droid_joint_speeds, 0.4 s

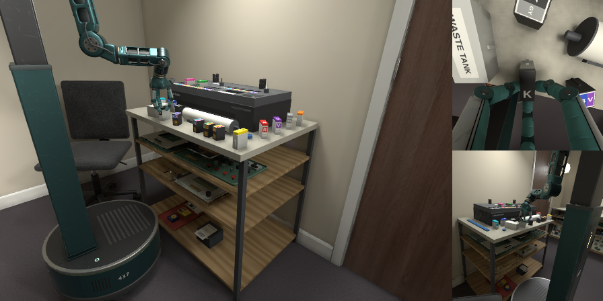R joints 24 -2 90 39 -98 76, 348 -44 845, 0 0 -100, -14 -99 0, 27, tips 0 -22 153, 19 11 154, -18 10 153. Torso joints 829. Base. Camera -142 -1149 1107, 58 71 -38, 78 -63 2

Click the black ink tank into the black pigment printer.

[0.00, -0.01, 0.03, 0.00, -0.02, 0.02, 0.95, 0.000, 0.037, -0.013, -0.041, -0.022, -0.021, 0.027, -0.014, -0.018, 0.000, 0.000, 0.000, 0.000]
